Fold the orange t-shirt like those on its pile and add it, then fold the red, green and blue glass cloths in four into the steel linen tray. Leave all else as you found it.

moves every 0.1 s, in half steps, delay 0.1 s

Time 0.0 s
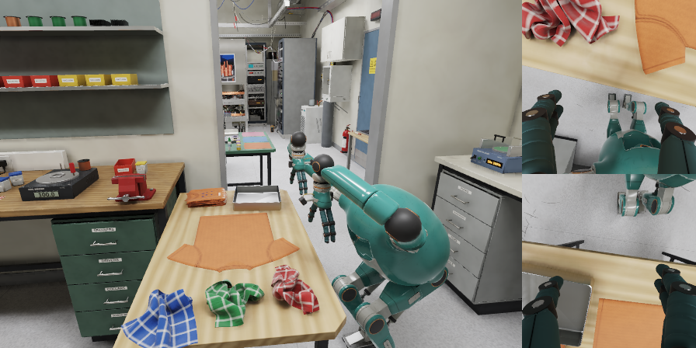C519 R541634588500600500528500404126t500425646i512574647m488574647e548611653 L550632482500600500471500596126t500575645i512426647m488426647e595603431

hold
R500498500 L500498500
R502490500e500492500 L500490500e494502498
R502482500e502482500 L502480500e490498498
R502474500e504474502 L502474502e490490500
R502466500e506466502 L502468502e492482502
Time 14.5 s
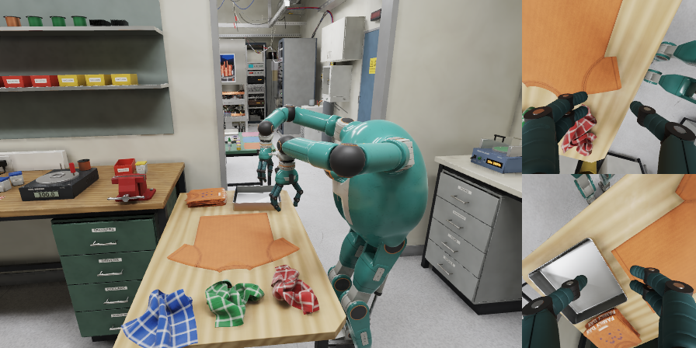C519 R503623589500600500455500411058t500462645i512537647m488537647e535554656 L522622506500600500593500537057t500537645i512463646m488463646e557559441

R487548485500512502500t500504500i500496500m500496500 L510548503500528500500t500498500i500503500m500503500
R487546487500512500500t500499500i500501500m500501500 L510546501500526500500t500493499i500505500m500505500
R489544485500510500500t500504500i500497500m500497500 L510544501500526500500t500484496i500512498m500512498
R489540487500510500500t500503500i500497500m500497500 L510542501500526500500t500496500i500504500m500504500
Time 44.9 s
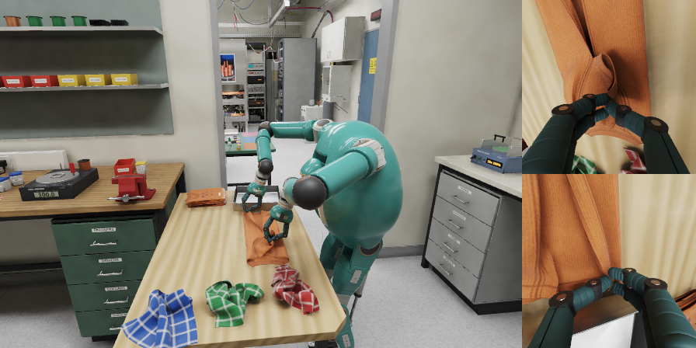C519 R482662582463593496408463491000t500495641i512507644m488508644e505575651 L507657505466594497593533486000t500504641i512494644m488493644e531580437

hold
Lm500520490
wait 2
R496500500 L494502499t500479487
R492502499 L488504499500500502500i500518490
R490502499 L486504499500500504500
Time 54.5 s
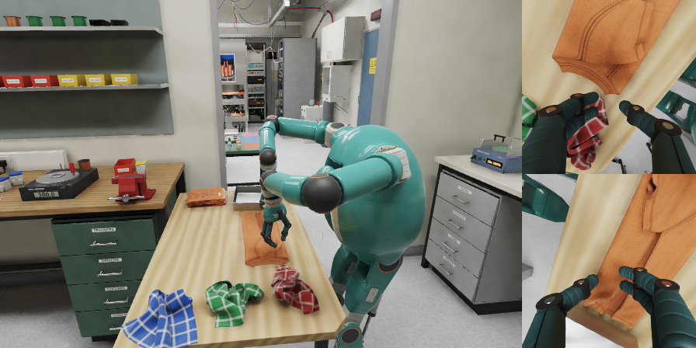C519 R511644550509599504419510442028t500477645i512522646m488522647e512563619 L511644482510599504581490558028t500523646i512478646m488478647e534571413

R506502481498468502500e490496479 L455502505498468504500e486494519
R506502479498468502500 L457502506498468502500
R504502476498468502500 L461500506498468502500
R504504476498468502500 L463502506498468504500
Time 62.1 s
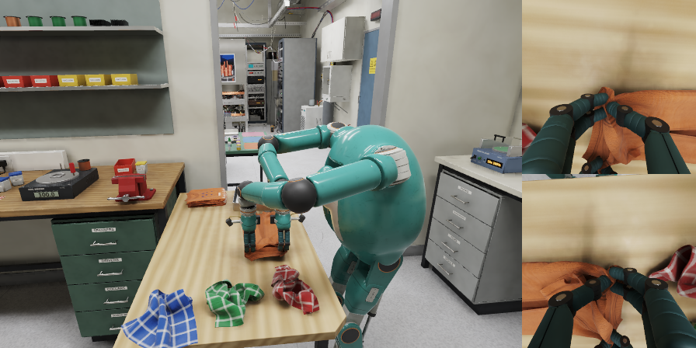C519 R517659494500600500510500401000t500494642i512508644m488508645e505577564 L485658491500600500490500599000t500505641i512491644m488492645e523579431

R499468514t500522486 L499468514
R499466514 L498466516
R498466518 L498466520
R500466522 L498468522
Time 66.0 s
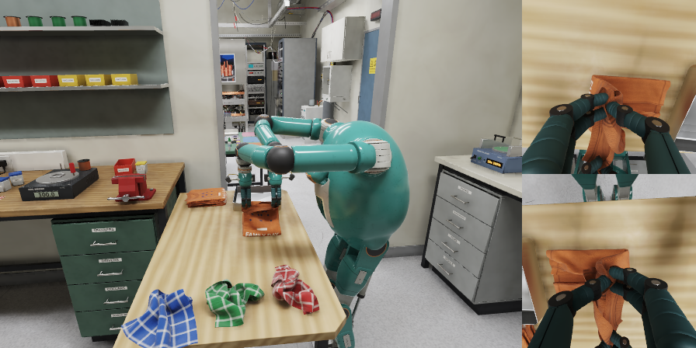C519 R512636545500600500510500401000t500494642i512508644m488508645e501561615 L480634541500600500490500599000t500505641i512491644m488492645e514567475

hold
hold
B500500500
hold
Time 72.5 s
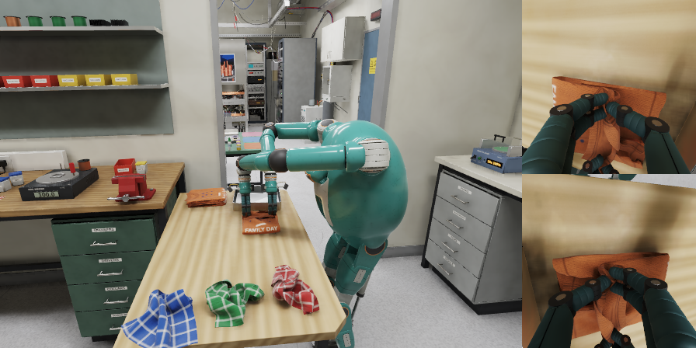C519 R510657566503596473510473404000t500494642i512508644m488507645e511577653 L478656563503596473490527596000t500505641i512491645m488491645e517581519

R499502510512500501500 L497502510512500501500
R501502512512500501500 L499502510514500501500
R501502512514500501500 L499502510514500501500
R501502510514500501500t500520488i500482491m500482491 L499500510512500501500t500481489i500518491m500519491
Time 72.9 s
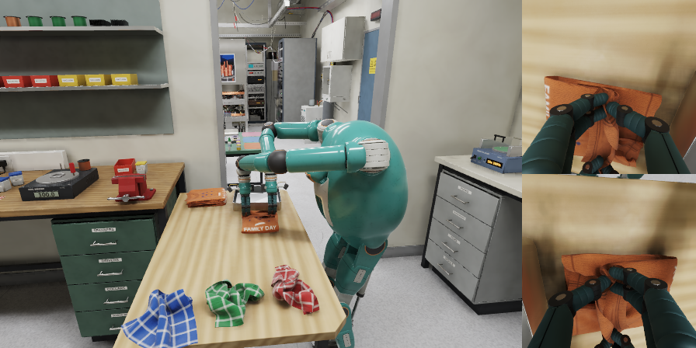C519 R510657569502598482510481402000t500494642i512508644m488507645e510576651 L478656565502598482490518598000t500505641i512491645m488492645e516581516

R501502506510500501500t500515492i500486494m500486494 L497500506510500501500t500485492i500515493m500515493
R500500504508500501500t500513494i500488495m500488495 L498500504508500501500t500487493i500513494m500514493
R500498500508500501500t500509496i500492497m500492497 L500498502508500501500t500491496i500509496m500510496
R500498500508500501500t500498501i500501500m500501500 L500498500508500501500t500503501i500499500m500500499
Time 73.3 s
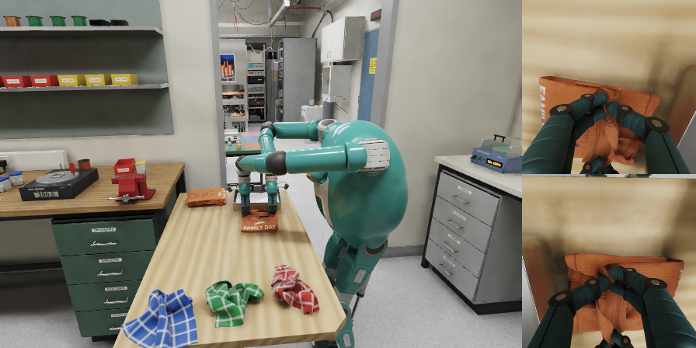C519 R510658570501599488510488401000t500493642i512508645m488507645e508575648 L477656566501599488490512599000t500505641i512491645m488491645e515581512

R502498500508500501500t500490502i500508501m500508501 L500498498508500501500t500511504i500493502m500493502
R500498500508500501500t500490503e492490483 L498498500508500501500t500512504i500492502m500492502
R500498500508500501500t500488502i500511501m500512501 L500498502508500501500t500514503i500491501m500490501
R500498500508500501500t500494501i500506501m500507501 L500498502508500499500t500506501i500495500m500495500
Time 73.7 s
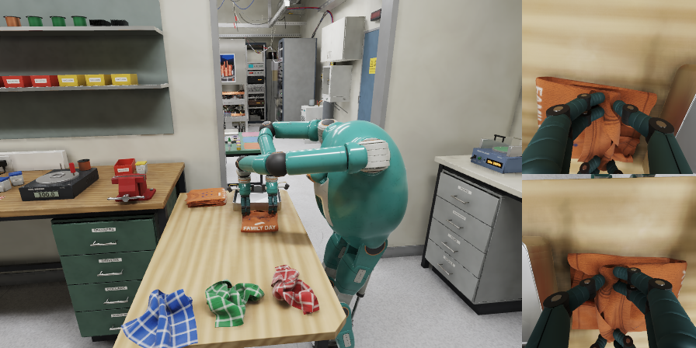C519 R510657570500600495510495401013t500484645i512515646m488514646e507574644 L477656567500600495490505599014t500516645i512485646m488485647e514581508

R500498500508500501500t500494500i500506500m500507500 L500498500508498499500t500505500i500494500m500494500
R500498500506500501500i500503500 L500498500506500501500
Rm500502500 L500500500504500500500
Li500499500m500499500
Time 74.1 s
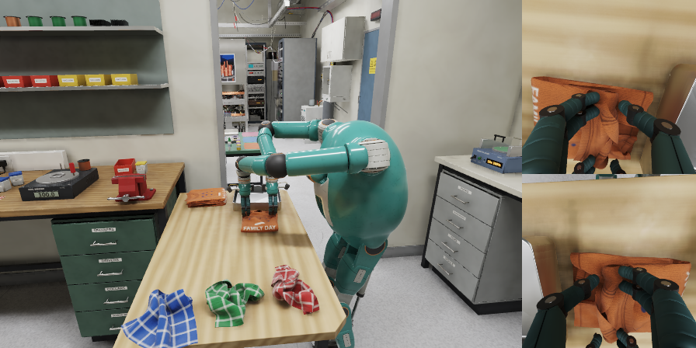C519 R510657570500600500510500401027t500477645i512521646m488522646e505573641 L477656567500600500490500599027t500523646i512479646m488479647e514581505

hold
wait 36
R500498498502500500500 L500498500
R498488496508500501500 L504486496506500501500
R497476494512500501500 L509474493512500501500
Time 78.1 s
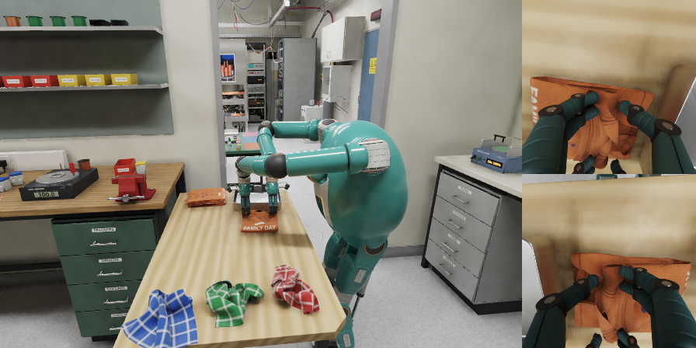C519 R510657570500600500510500401028t500477645i512522646m488522646e505573640 L477656567500600500489500599028t500523646i512478647m488478647e514581504

R495472487514500501500 L509472489516500502500
R498476484516500502500 L509476487516500502500
R498484482516500502500 L508482485516500502500
R500490480516500502500 L504488480516500502500
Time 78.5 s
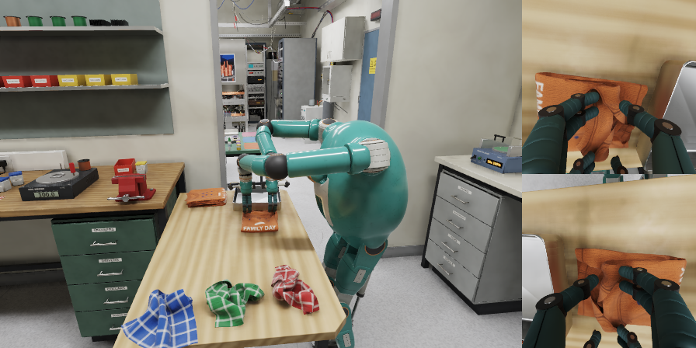C519 R509652568499599510510510401028t500477645i512522646m488522646e503569633 L479650565499599510490489599028t500523646i512478647m488478647e513579494

R503494472518500502500 L505494472518500502500
R506498464518500502500 L504498464518500502500
R504500456518500502500 L504500458518500502500
R505502454518500502500 L505502454518500500500
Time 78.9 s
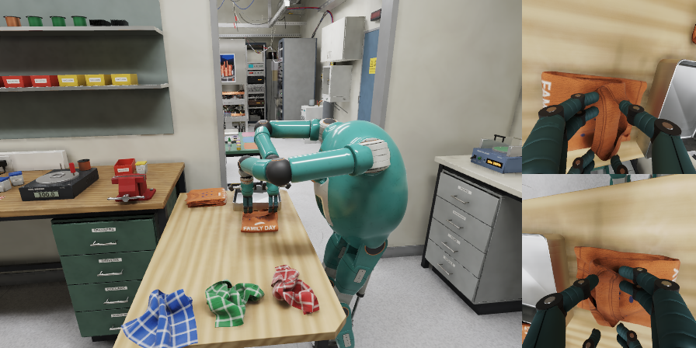C519 R509650563497597523510523403028t500477645i512522646m488522646e500569620 L480649560497597523490477597028t500523646i512478647m488478647e514580481

R504504460520500502500 L504504458520500500500
R503506468518500502500 L501504468518500502500
R502508480512500501500 L500508480512500501500
R501514490508500501500 L501514490508500501500
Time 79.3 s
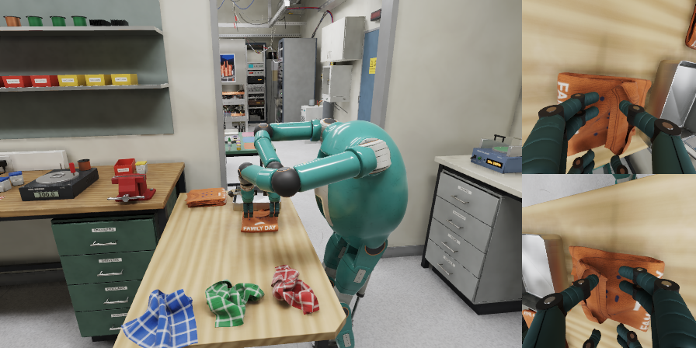C519 R510651555496593536510536407028t500477645i512522646m488522646e501570603 L481649552496593536490464593028t500523646i512478647m488478647e518584467

R500522496 L502522496506500501500
R500526496504500500500 L500526496504500500500
R500522496504500500500 L498524496504500500500
R500518500504500500500e503504486 L500518500504500500500
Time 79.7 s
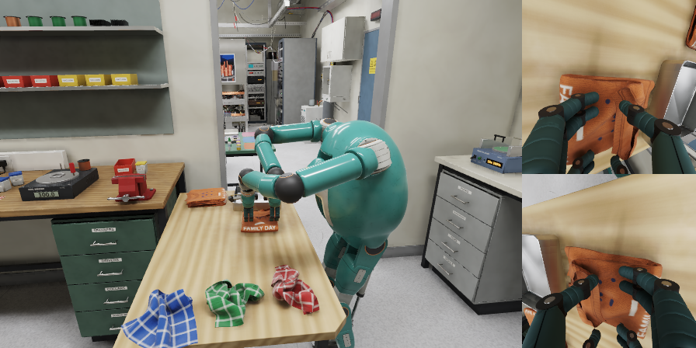C519 R510655553496591540510541409028t500477645i512522646m488522646e501573598 L481653550496591540491460591028t500523646i512478647m488478647e520587463

R499510506 L499510506
R499504512 L499504514
R498502522 L498502522
R497500532 L497500532
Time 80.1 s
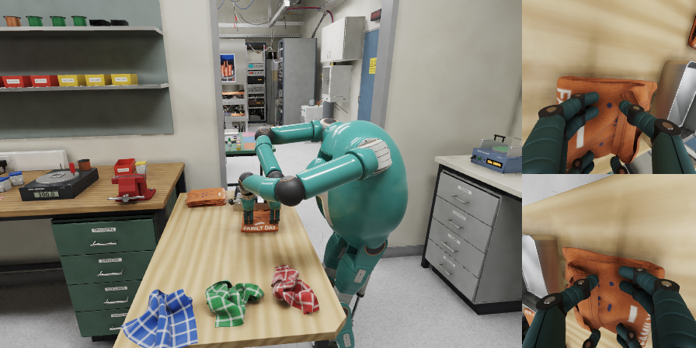C519 R510657554496591542510542410028t500477645i512522646m488522646e502574597 L481656551496591542491458590028t500523646i512478647m488478647e521589464

R496500538 L496500538
R496500540 L498500540
R496500540 L496500538
R496500536 L497500534
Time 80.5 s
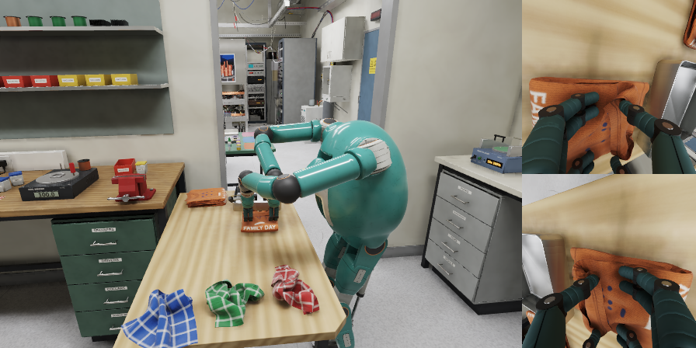C519 R510657562496591542510542410028t500477645i512522646m488522646e501573604 L480656559496591542491458590028t500523646i512478647m488478647e518590471

R498500520 L498500522
hold
R500500500
hold
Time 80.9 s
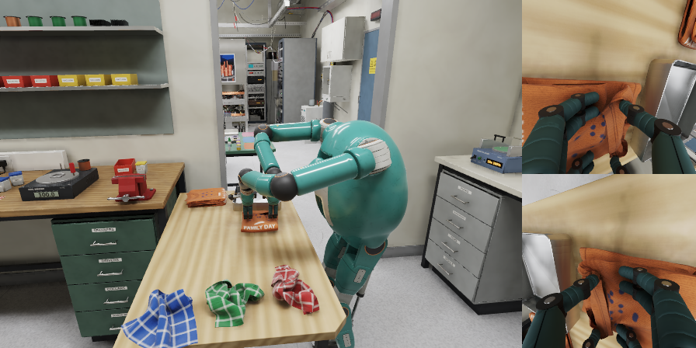C519 R509657567496591542510542410028t500477645i512522646m488522646e500572609 L480656564496591542491458590028t500523646i512478647m488478647e517590475

hold
hold
R499500512502500500500 L499500512502500500500
R498500522 L500500522
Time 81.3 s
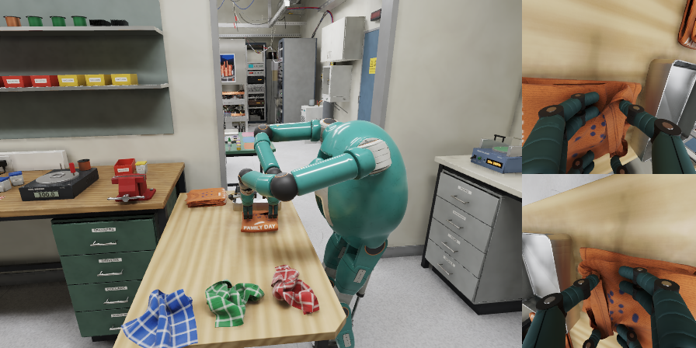C519 R509657567496591542510542410028t500477645i512522646m488522646e500572609 L480656564496591542491458590028t500523646i512478647m488478647e517590475

R497500528502500500500 L499500528502500500500
R497500528 L497500530502500500500
R497500528502500500500 L497500528
R497500526 L497500526502500500500
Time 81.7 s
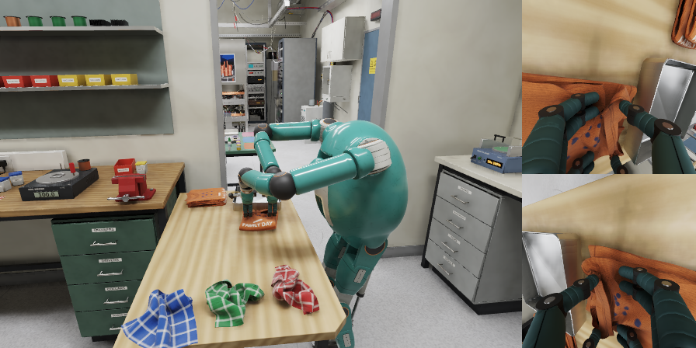C519 R508657573496590543510543410028t500477645i512522646m488522646e500572613 L479656570496590543491456590028t500523646i512478647m488478647e516591479

R497500526502500500500 L497500526
R497500526502500500500 L497498526502500500500
R495500526502500500500 L498498524502500500500
R498500522502500500500 L498500522502500500500
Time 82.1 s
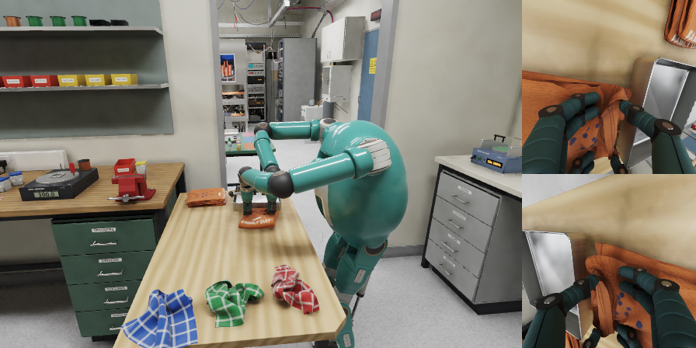C519 R508657578495590544509545411028t500477645i512522646m488522646e500571618 L479656575496590544491455589028t500523646i512478647m488478647e516592484

R499500512502500500500 L499500514502500500500
R500500504
L500500500
R500500500
hold
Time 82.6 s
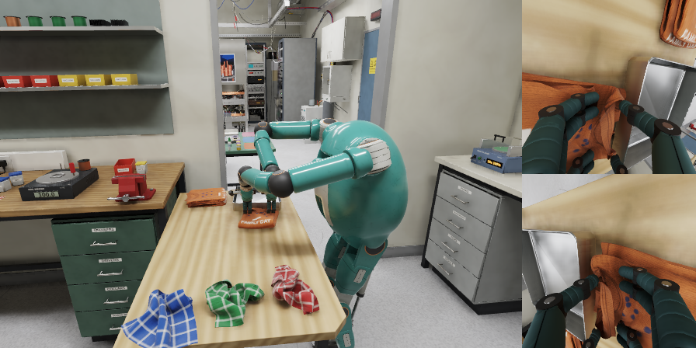C519 R508657581495589545509545411028t500477645i512522646m488522646e501570620 L478656577496589545491454589028t500523646i512478647m488478647e516592486

R500498502 L500498502
R499490510 L499490510
R498480520 L498480520
R498468522e504468522 L498468522
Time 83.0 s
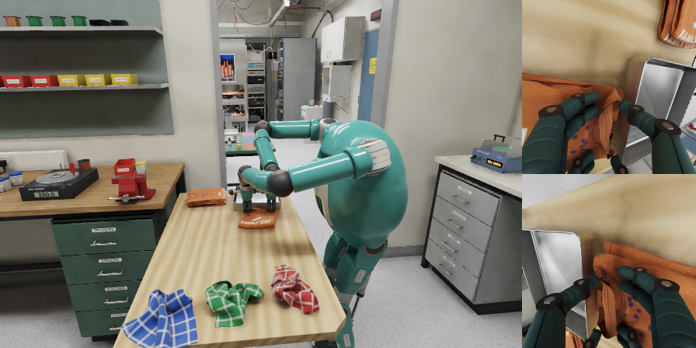C519 R508657581495589545509546411028t500477645i512522646m488522646e501570621 L478655578496589545491454589028t500523646i512478647m488478647e515592487

R498460518 L498460518
R499458510494500499500 L499458510494500499500
R500462502486500499500 L500464502484500498500
R500464498482500498500 L500464500480500498500
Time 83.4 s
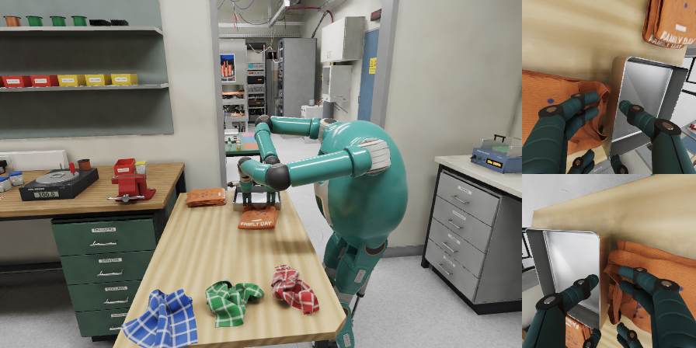C519 R507648585495591542510543410028t500477645i512522646m488522646e502563626 L478646582496590543490457590028t500523646i512478647m488478647e514587491

R500464496482500498500 L502466496480500498500
R501464490482500498500 L501466488482500498500
R502464484482500498500 L502464484482500498500
R501478490488500499500 L501478490488500499500
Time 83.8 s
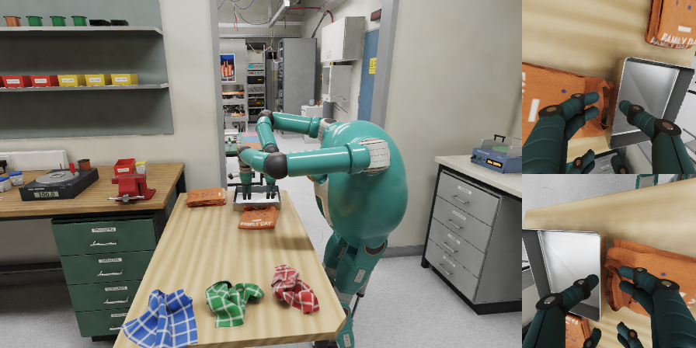C519 R507640583496595529510530405028t500477645i512522646m488522646e504558635 L478639580497595530490470595028t500523646i512478647m488478647e513578496

L500492496
R500500500
hold
hold
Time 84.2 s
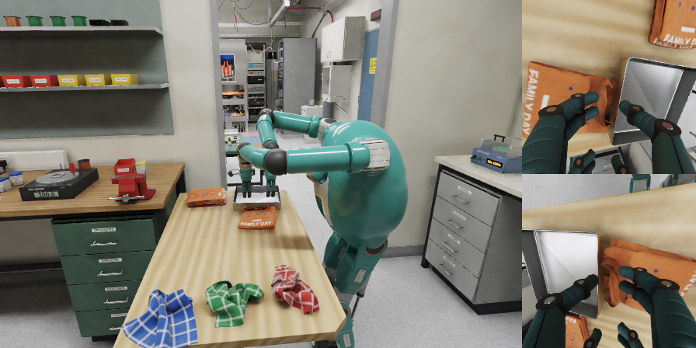C519 R507638582497597526510526404028t500477645i512522646m488522646e505557637 L478637579497597526490474596028t500523646i512478647m488478647e513576497

R501500494i500501500m500501500 L493494467496500500500
R501502488498502500500t500499500i500502500 L487488434492500499500
R500500482 L488484418490500499500
R500500482500502498500t500498500m500502500 L492486419490500499500
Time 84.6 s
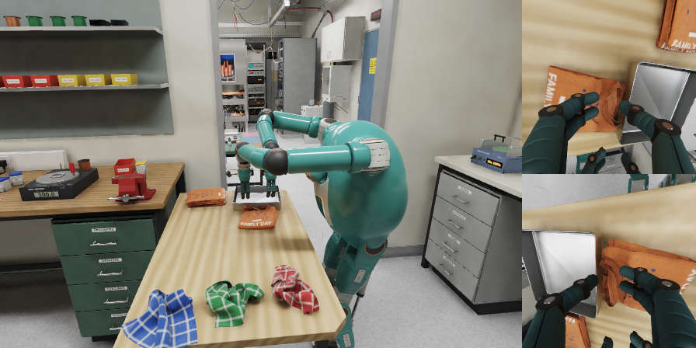C519 R508638581497597525509525404029t500476645i512523646m488523646e505557636 L477635570498597522490477597028t500523646i512478647m488478647e512574493

R500500482500502500500i500501500 L494486419490500499500
R500502482i500501500m500502500 L496486421490500499500
R500502480498502500500t500499500i500501500 L500484422490502499500
R500500480t500499500i500502500m500501500 L504484422490502499500
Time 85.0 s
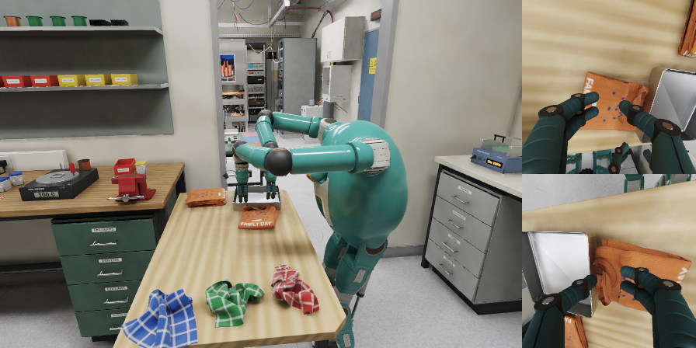C519 R507638577497597525508525404033t500475645i512524647m488524646e504558633 L476632553498599515489484598028t500523646i512478647m488478647e513571481

R500500480t500499500i500501500 L504484422490500499500
R498502478498502500500t500498500i500502500m500501500 L506486424492500497500
R494502475498504500500i500501500 L510486423494500497500
R493504471498506500500t500498500i500502500m500502500 L512486421494500499500
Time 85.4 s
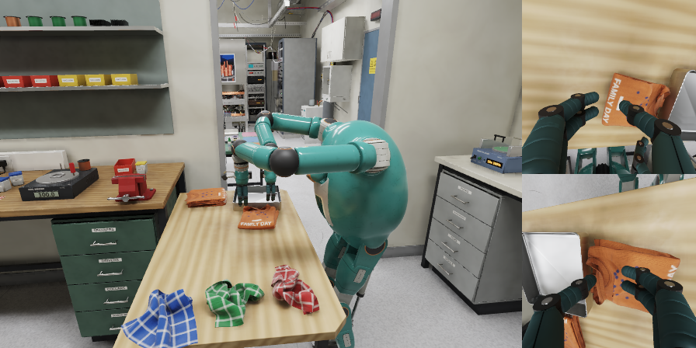C519 R507639572498597524507524403036t500473646i512526647m488525646e503558629 L477629536499600510490490599028t500523646i512478647m488478647e516567469

R489504469498506500500i500501500 L518484417494500499500
R485506466496506500500t500499500i500502500m500502500e495502473 L522484418496500500500
R482508464496506502500t500499500 L529484416496500500500e539478434
R480510462496506502500t500498500i500502500m500502500 L532484419496500500500
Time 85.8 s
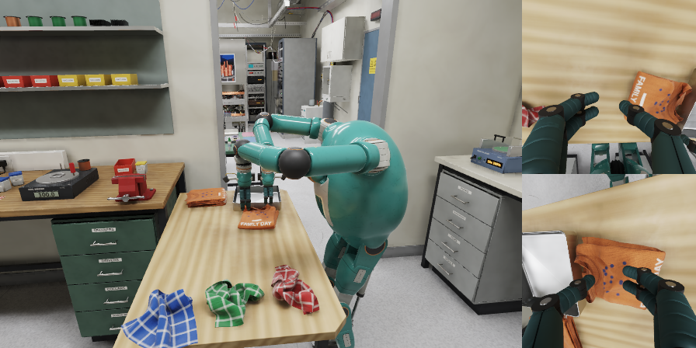C519 R504640565500598522502522403039t500472646i512527647m488527647e502560624 L482625518499600506490494599028t500523646i512478647m488478647e523564455

R478510462496506500500 L534482421496500500500
R478512462496506500500m500502500 L536484423496500498500
R478512464496506500500t500499500i500501500 L536486425494500497500
R477512468496506500500t500498500i500502500m500502500 L537486429
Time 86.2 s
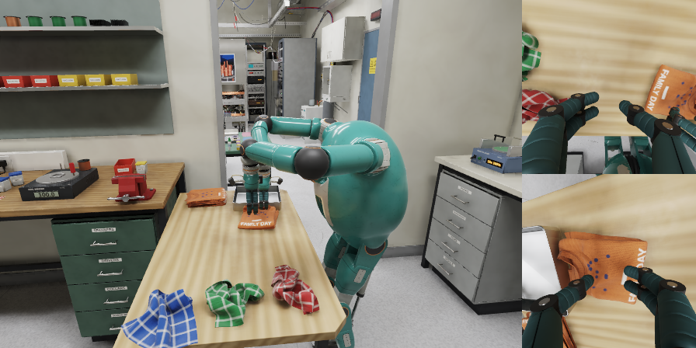C519 R500642557501598520498520402042t500470646i512529647m488529647e501562617 L490622501500600503490497599028t500523646i512478647m488478647e533560442

R479512472498506502500m500501500 L537486437496500500500
R482514476498506502500t500499500i500501500 L536486443496500500500
R484514480 L536486447
R486514482496504500500 L533486451
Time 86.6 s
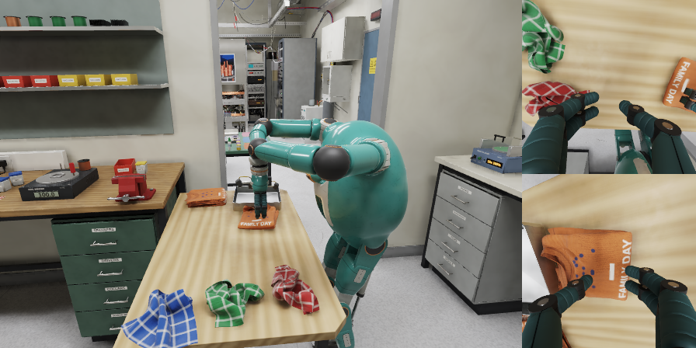C519 R496645551501598518493518402045t500468646i512530647m488530647e500565612 L498619488500600501490499599028t500523646i512478647m488478647e544557432

R487516485 L535486455
R487518487 L536488459
R487520487498502502500 L538488462
R489520489 L540490466
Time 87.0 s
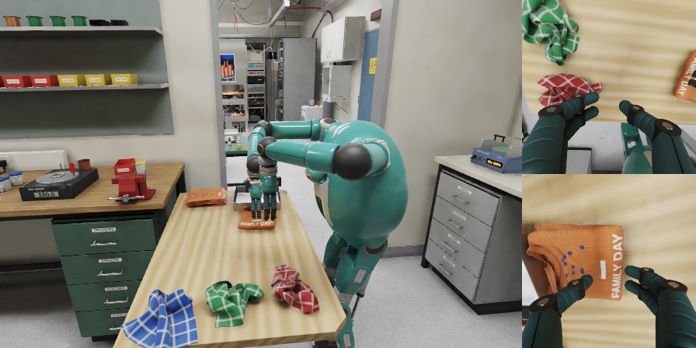C519 R493649547502599516492516402045t500468646i512530647m488530647e500568609 L505616479500600501490499599028t500523646i512478647m488478647e555555425

R489522491498502500500 L541490468
R491520493498502500500 L537490474
R494512495 L524492484
hold
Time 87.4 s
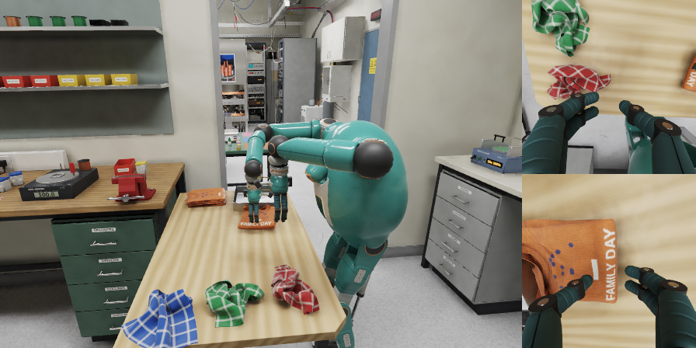C519 R491653546502599515490515402045t500468646i512530647m488530647e500571607 L514614472500600501490499599028t500523646i512478647m488478647e566552421

hold
hold
L500502500498500500500
R500502500 L500500500e498492504
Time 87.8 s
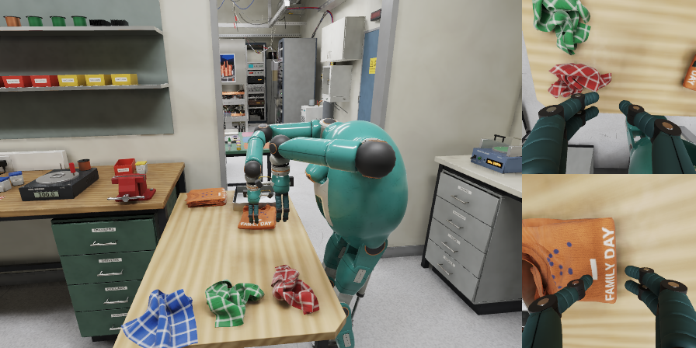C519 R490653545502599515490515402045t500468646i512530647m488530647e500572607 L514614472500600501490499599028t500523646i512478647m488478647e567552420

R502518500
R502532500
R504542500
R500538498
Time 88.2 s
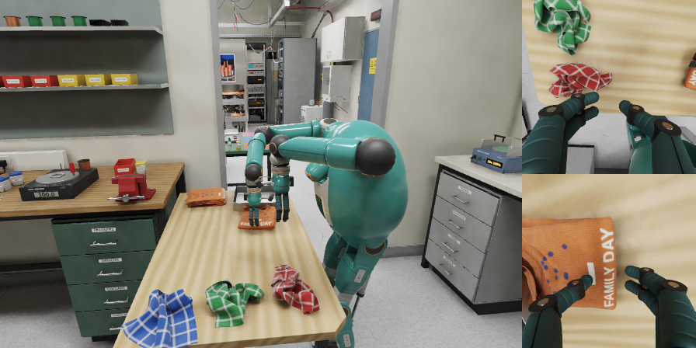C519 R491658546502599515490515402045t500468646i512530647m488530647e501574606 L514614472500600500490500599028t500523646i512478647m488478647e567551421

R502530498
R502522500 L500500500
R500516500
R500516500e498504496
